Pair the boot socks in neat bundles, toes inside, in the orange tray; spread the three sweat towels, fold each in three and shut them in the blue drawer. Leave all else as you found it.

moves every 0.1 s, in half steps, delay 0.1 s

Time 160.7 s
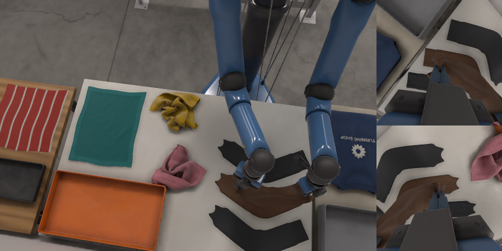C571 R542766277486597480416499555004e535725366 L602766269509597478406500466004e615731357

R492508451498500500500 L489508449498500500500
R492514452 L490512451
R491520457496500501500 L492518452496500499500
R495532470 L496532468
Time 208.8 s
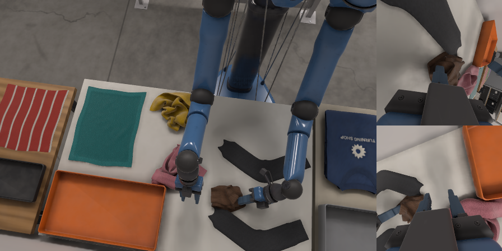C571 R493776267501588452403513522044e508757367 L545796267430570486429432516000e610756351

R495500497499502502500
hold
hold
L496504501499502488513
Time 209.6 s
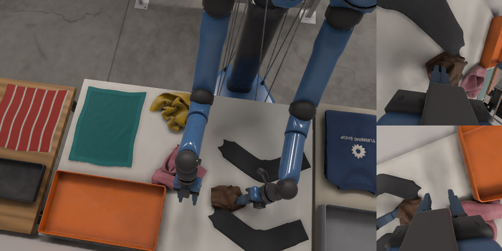C571 R492776267500587451403512522044e508757367 L543795267443581487418445519013e605753350

hold
hold
hold
hold
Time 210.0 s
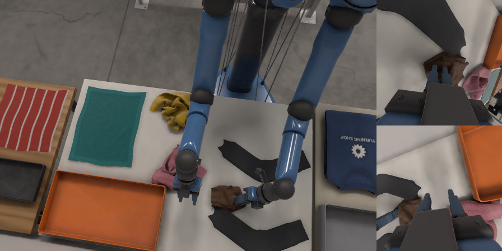C571 R492776267500587451403512522044e508757367 L543795267444582487418446519013e604752349

R500500500
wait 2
L498506500500498490514
L496506501497496480500
L492506502499494478500
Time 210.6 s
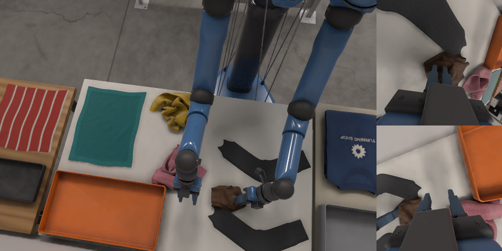C571 R492776267500587451403512522044e508757367 L543795267448584486415451518013e602751349

L492504502499494480500
L498506500499496486500
L500506500
hold
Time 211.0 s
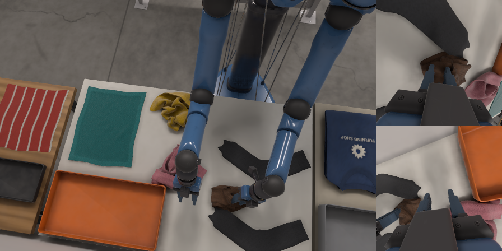C571 R492776267500587451403512522044e508757367 L542795267459590483409461516026e599749349

hold
hold
hold
L492506502501498485519
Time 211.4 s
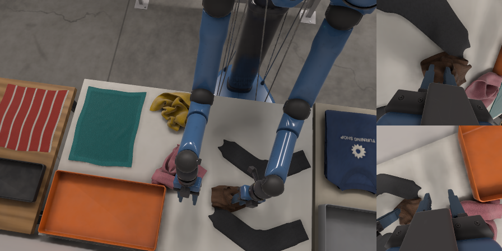C571 R492776267500587451403512522044e508757367 L542795267459590483409461516026e599749349

L484506502500496475500
L486506501500496482500
hold
hold
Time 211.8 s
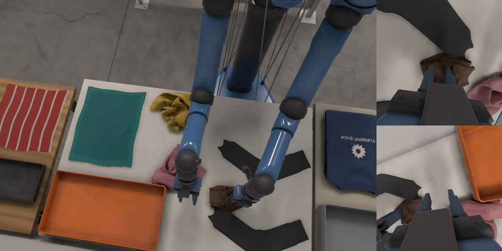C571 R492776267500587451403512522044e508757367 L539795268471594482405473514045e594745348

L502504501
hold
hold
hold
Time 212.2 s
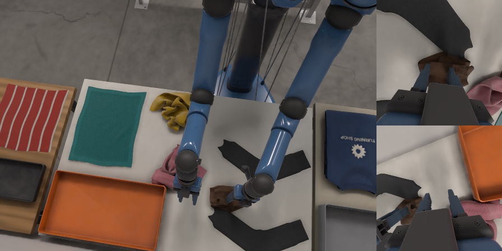C571 R492776267500587451403512522044e508757367 L539795268471594482405473514045e594745348

hold
L496504499499498494525
L490504500498498490500
L486504501499498488500
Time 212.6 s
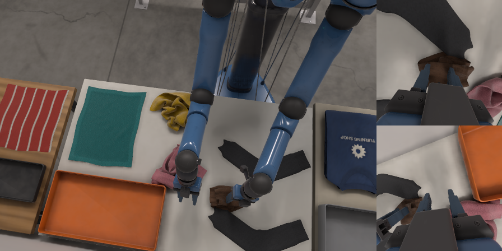C571 R493776267500587451403512522044e508757367 L538795268475595481403478514056e592743348

L486504501499498488500
L492504502500498492500
hold
hold
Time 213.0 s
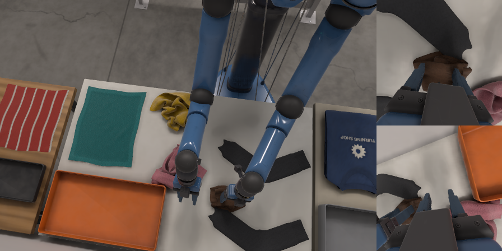C571 R492776267500587451403512522044e508757367 L536795268481596481402483513070e589740348

L500504500
hold
hold
L500504500500500500524
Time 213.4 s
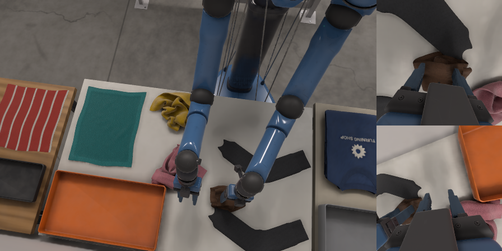C571 R492776267500587451403512522044e508757367 L536795268481596481402483513070e589740348

L494504501500498498500
L488504501499498496500
L486504501500498494500
L488506501500498494500
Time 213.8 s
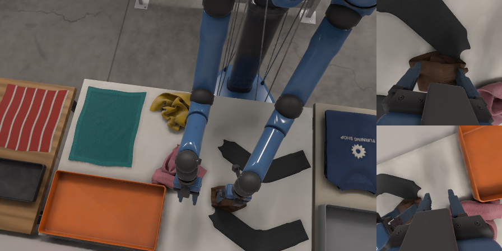C571 R492776267500587451403512522044e508757367 L534795268485597480402487511094e586736347

hold
hold
hold
hold
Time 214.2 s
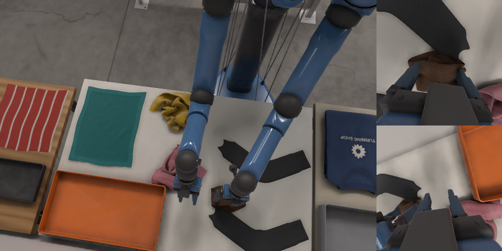C571 R492776267500587451403512522044e508757367 L533796268486597480401488511094e585734347

R500500500500500500503 L500484500498500500490
R501500498 L504462499494498500490
R509500494499502502500 L518446491487492497490
R517498492497504505500 L537444485482488494490
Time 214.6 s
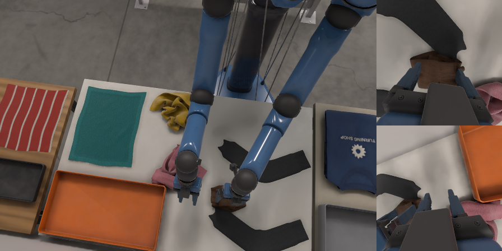C571 R493776266499587451403512523046e509757367 L535788267488596475401490509084e586739349

R522500490497504505500 L558456475484488496462
R524502488497504505500 L572472468487490497500
R526504487497504505500 L577484462489490497500
R526504487497504505500 L577488460491490496500
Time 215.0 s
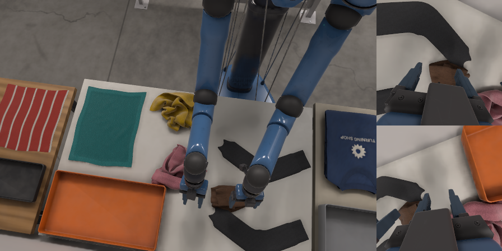C571 R499777263493586449404508526047e513757366 L552781259494593463400493501067e592745350

R527502485497504505500 L575490461491492498500
R529502485497504503500 L575494463489492499500
R535502483497504505500 L579496462489490497500
R538504480497504505500 L579498460488488495500
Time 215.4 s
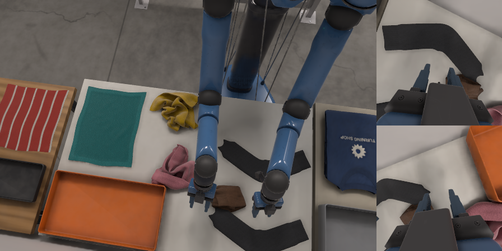C571 R505777260489584448404506529047e517757365 L567780252497590456400495495046e600748348

R544506477497506505500 L577502460490488494500
R547510474497506505500 L576506458490488494500
R551512473499504504500 L576510458491488496500
R555516472500504506500 L574514459491486496500
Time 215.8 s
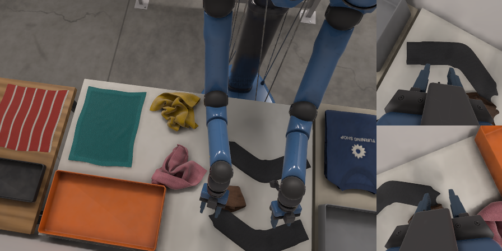C571 R515780255484583447405503532047e524754362 L584781242505587450401498486046e606748346

R558524469498506507500 L570522458488486495500
R556532470497506505500 L562528460488488495500
R540534478 L540532471491492496500
R522530488 L519528485
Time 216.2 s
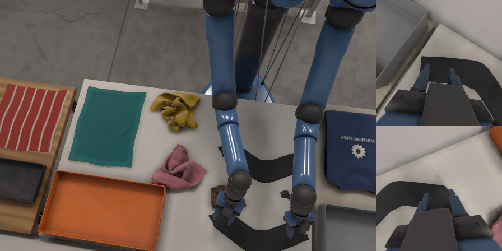C571 R527786248479582447407500536047e531748359 L598787234513582445403500478046e610747344

R510518498 L505516495
hold
hold
L500500502
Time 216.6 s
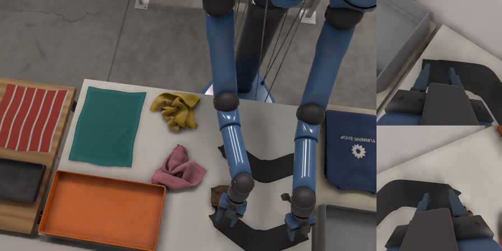C571 R528789248479582446407500536047e531748358 L598790233513582444403500477046e611747343

hold
hold
R498498500 L500498500
L500498502
hold
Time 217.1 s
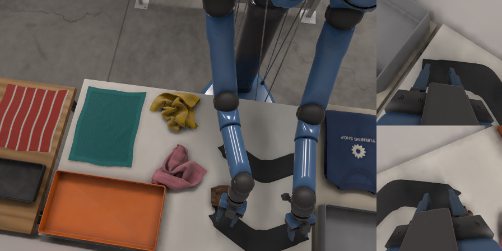C571 R528788248479582446407500536047e531748358 L598790233513582444403500477046e611747344

L502498501
hold
hold
R500504500 L500506500
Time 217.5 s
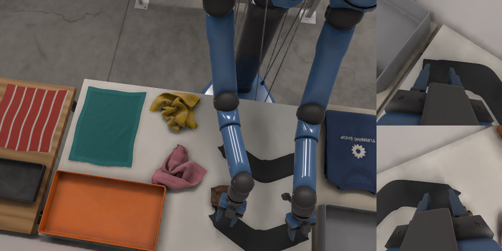C571 R528788248479582446407500536047e531748358 L599790234513582444403500477046e611747344

R500512498 L500512498
R499520496 L500516498
R499526494 L501520498
R499526494 L501524498
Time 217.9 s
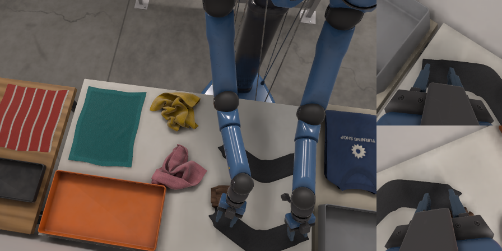C571 R528792247479582446407500536047e531747358 L598793233513582444403500477046e611747343

R499524496 L501522498
R499520496 L500516498
R500514498 L500512500
R500506500500500500497
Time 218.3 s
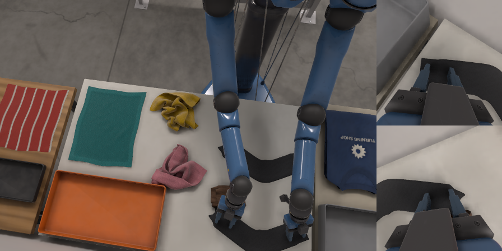C571 R528797246479582446407500536047e531745357 L599797232513582444403500477046e611746343

hold
hold
R500506500500500500508
hold
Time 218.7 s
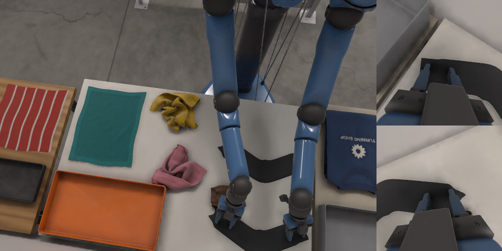C571 R528797246479582446407500536044e531746357 L599797233513582444403500477046e611746343

hold
hold
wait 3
R502506500502500500494 L498504499500500500494
R506506499 L493504498
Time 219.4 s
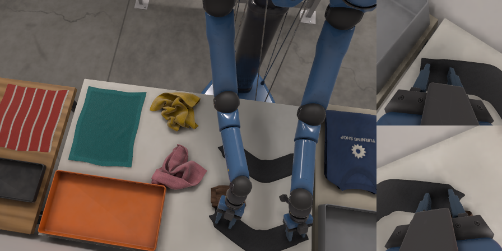C571 R528797246479582446407500536045e531745357 L599797233513582444403500477046e611746343

R510506498 L489504497
R510506498500500500494 L489504497500500500494
R510506498 L489504497500500500494
R510506498502500500494 L489504497500500502494
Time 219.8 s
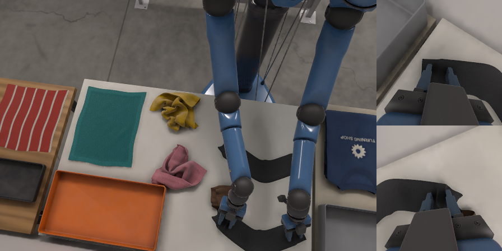C571 R530797245479581446407500536033e532744356 L597797232513581443403500477034e610745342

R511506495 L489504497502500501494
R511506495502500500494 L489504499502500500494
R512506497 L489504499500500500494
R510506498500500500494 L489504499500500500494
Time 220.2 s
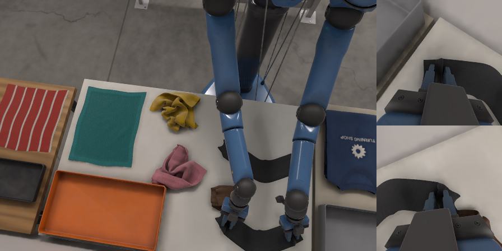C571 R532797244479582446407500536016e533741354 L594797232513582444403500477019e608743341

L493504498500500500494
R502506501502500500494 L498504499500500500494
L500504498500500500494
R502506500500498500497
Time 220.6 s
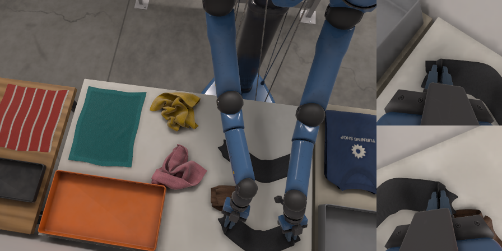C571 R532797244479582446407500536009e534741354 L594797231513581443403500477010e608742341

L500504500502500501497
R500506502502500500497
L500504500500500500497
hold
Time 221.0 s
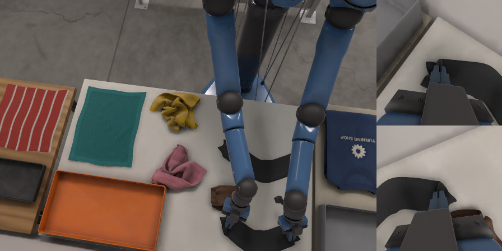C571 R532797244479582446407500536003e534741354 L594797231513581443403500477003e608742341

R500506502500500500504
hold
hold
R500490498502500500490 L500488498
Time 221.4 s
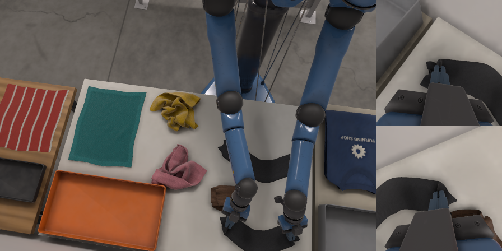C571 R532797244479581445407500536003e534742355 L594797231513581443403500477003e608742341

R500472498 L499470496
R499452496 L501450496
R500438500 L500436498
R501430504 L501430504
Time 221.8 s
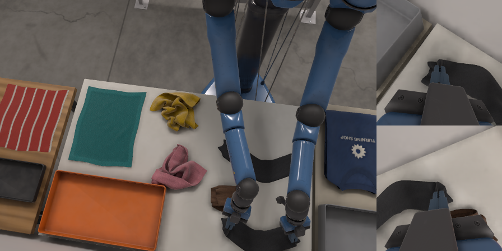C571 R532786243480582446407500536003e534741354 L594785231513582444403500477003e608742341

R502432508 L502430508
R503434512 L503436512
R504438516 L502438516
R505446528 L505446528
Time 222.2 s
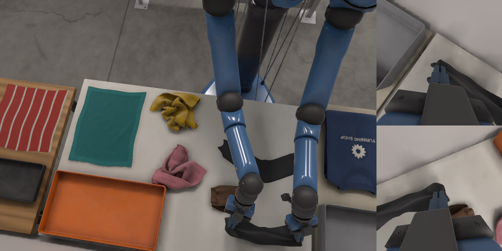C571 R533771246480582446407500536003e534742355 L594771234513582444403500477003e608743341

R506456542 L508454541
R509468553 L510468555
R511480561 L511480561
R512488565 L512490563
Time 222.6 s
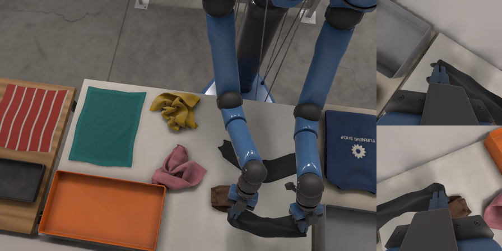C571 R535765257480582446407501536003e535750361 L596765244513581443403500477003e609751347

R512492563 L512492565
R510494564 L512494565
R510496565 L512496565
R512498565 L512498565
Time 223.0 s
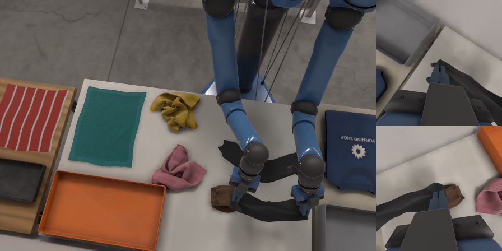C571 R537763273480582446407500536003e536759369 L599763261513581443403500477003e611761355

R512498565 L512500565
R512500563 L512502565
R512504563500500502500 L512506565
R512510563 L512510565
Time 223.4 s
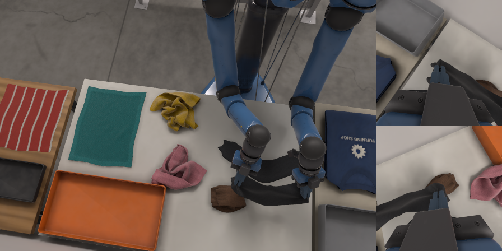C571 R540764286479581446407500536003e537767377 L601764273513581443403500477003e612768364

R512512563 L512512565500500500500
R511516561498500500500 L512516563
R511522559 L511522559500500498500
R510536547 L510536547
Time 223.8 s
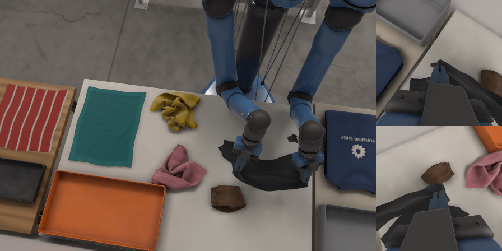C571 R542767299479581445406500535003e537774388 L604767287513581443403500478003e615776375

R506548533 L506548533
R504558524 L504556524
R503560520 L503560522
R505556530502500500500 L505558530
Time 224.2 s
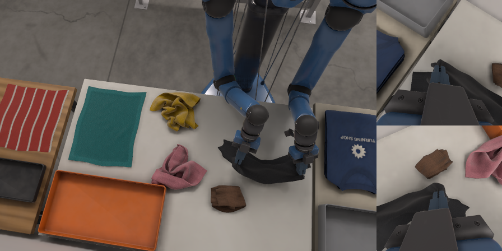C571 R543781306479581445407500536003e535779399 L605781295513581443403500477003e619781386

R506550542504500499500 L506552540502500501500
R506552542 L506550542
R505552536 L505550536
R504544524 L504544524
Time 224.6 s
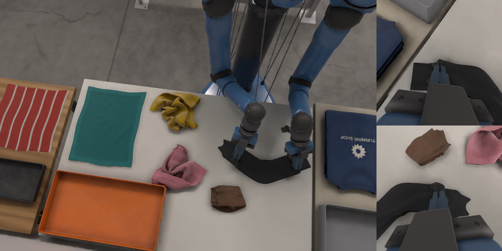C571 R545792315479582446407500536003e532783410 L606792303513582444403500478003e623785399

R501532512 L503532512
R501516506 L501518504
R500504502
L500500502
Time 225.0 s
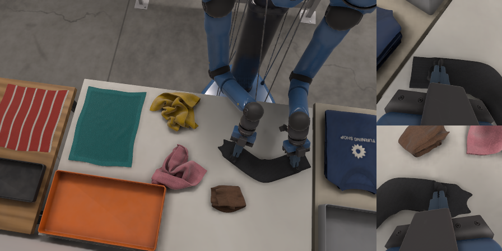C571 R545795316479582446407500536003e531784413 L606796304513582444403500478003e624786402

hold
hold
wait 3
R500504500 L500504500
R500508500 L500508500
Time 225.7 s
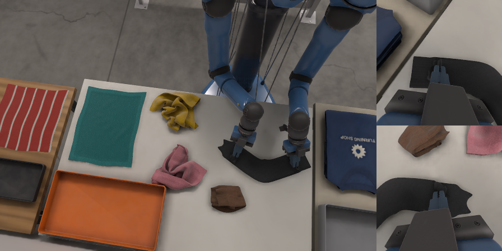C571 R545796316479582446407500536003e531784413 L607796304513582444403500478003e624786403

R500508500 L500508500
L500504500
hold
hold
R489504505500500500540 L511504501500500500540
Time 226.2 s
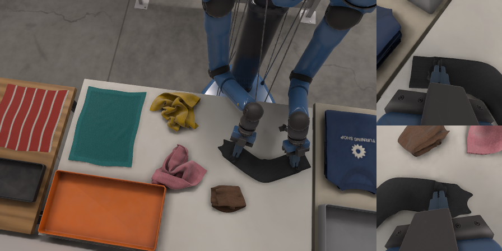C571 R545796316479582446407500536003e531784414 L606796304513582444403500478003e624786403

R480504509500500500540 L522504505500500500540
R474504511502500500540 L528504505502500500540
R473504509502500500540 L528504505502500500540
R483504504500500502540 L515504502500500500527
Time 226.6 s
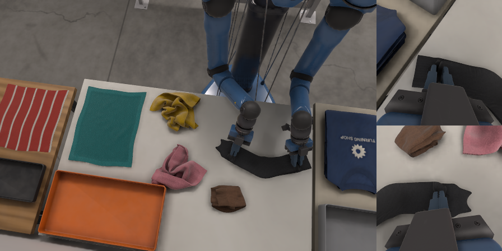C571 R540796318480582446407500535019e529785417 L612796305513582444403500478038e626786405

R494502501500500502531 L504502501
hold
hold
hold
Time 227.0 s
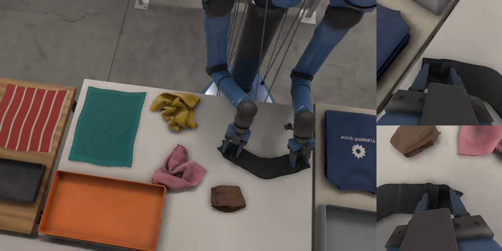C571 R539796318479582446407500535050e528785417 L612796306513581443403500478050e626786406

hold
R500488498502500500500 L500490498504500499500
R501472498505502497500 L500474498506500500500
R505462495511504495500 L495464497511502503500
R507460496516506496500 L491464498515504502500
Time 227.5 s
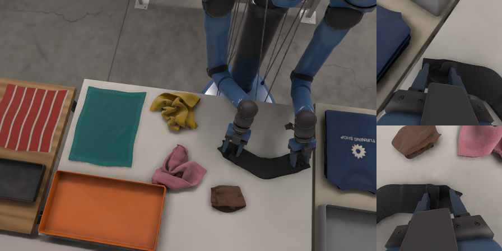C571 R540793318480584449407500536050e530784412 L612793305512583446402500478051e625785400

R505474497510504498500 L491476498511502501500
hold
hold
hold
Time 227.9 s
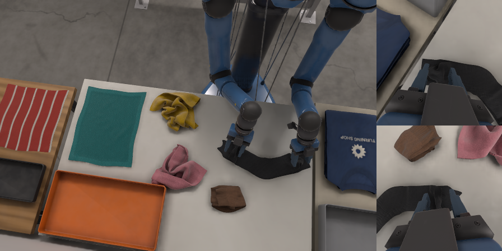C571 R540788317480587454408499538050e531783407 L611789305510587451402500479051e623784396

R520500491506504499460 L474502494506502500460
R538506480512508497460 L452506487512502499460
R529526483518510498460 L462524489516500498460
R511544493520510497500 L484540496518498500500
